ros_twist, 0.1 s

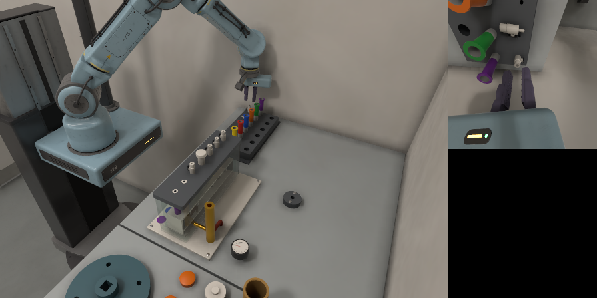R 449 390 912, 0 0 -100, -95 -31 1, 17. Camera 857 -538 1464, -38 69 -62, 88 48 0

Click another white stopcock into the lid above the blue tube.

twist: {linear: {x: 0.000, y: 0.003, z: -0.012}, angular: {x: 0.01, y: -0.02, z: 0.04}}
gripper: {position: 0.017}
